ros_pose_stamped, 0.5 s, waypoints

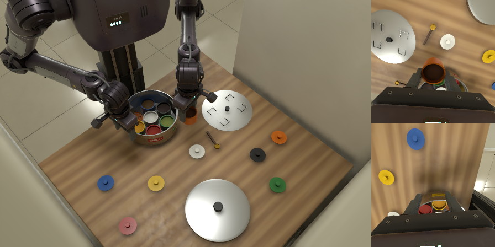R 232 -111 971, 0 1 -100, -93 -36 0, 61. L 277 110 993, 0 0 -100, 44 -90 0, 55. Base. Camera 907 -237 2016, -48 26 -84, 47 88 0
right_pose: {position: {x: 0.2319, y: -0.1109, z: 0.9712}, orientation: {x: -0.825, y: 0.564, z: 0.004, w: 0.003}}
right_gripper: {position: 0.0611}
left_pose: {position: {x: 0.2767, y: 0.1104, z: 0.9926}, orientation: {x: 0.974, y: 0.225, z: -0.001, w: 0.000}}
left_gripper: {position: 0.0549}
base: {forward: 0.0000, left: 0.0000, turn_left: 0.000}

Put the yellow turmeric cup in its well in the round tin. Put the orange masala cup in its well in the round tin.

right_pose: {position: {x: 0.3264, y: -0.2386, z: 0.9341}, orientation: {x: -0.904, y: 0.427, z: 0.003, w: 0.000}}
left_pose: {position: {x: 0.1495, y: -0.0180, z: 0.9934}, orientation: {x: 0.932, y: 0.362, z: -0.002, w: 0.001}}
left_gripper: {position: 0.0455}
base: {forward: -0.0001, left: 0.0000, turn_left: 0.000}
